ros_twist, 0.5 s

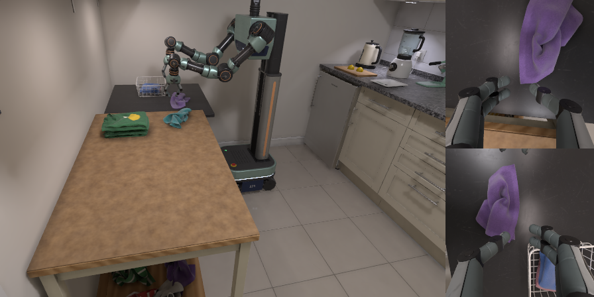R 600 -106 122, 7 21 -98, 100 0 7, 31, tips 0 -24 145, 12 23 147, -12 23 147. L 601 83 61, 6 -24 -97, -100 -1 -6, 31, tips 0 25 146, 12 -24 146, -12 -23 146. Base. Camera 732 1773 632, -24 -83 -50, -97 25 5

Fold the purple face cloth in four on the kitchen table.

right_twist: {linear: {x: -0.001, y: 0.000, z: 0.000}, angular: {x: 0.00, y: 0.00, z: 0.00}}
right_gripper: {position: 0.030}
right_thumb: {thumb_x: 0.000, thumb_y: 0.000, thumb_z: 0.000}
right_index: {index_x: 0.000, index_y: 0.000, index_z: 0.000}
right_middle: {middle_x: 0.000, middle_y: 0.000, middle_z: 0.000}
left_twist: {linear: {x: -0.003, y: -0.021, z: 0.000}, angular: {x: 0.00, y: 0.00, z: -0.02}}
left_gripper: {position: 0.032}
left_thumb: {thumb_x: 0.000, thumb_y: 0.000, thumb_z: 0.000}
left_index: {index_x: 0.000, index_y: 0.000, index_z: 0.000}
left_middle: {middle_x: 0.000, middle_y: 0.000, middle_z: 0.000}
cmd_vel: {linear: {x: 0.006, y: 0.006}, angular: {z: 0.029}}
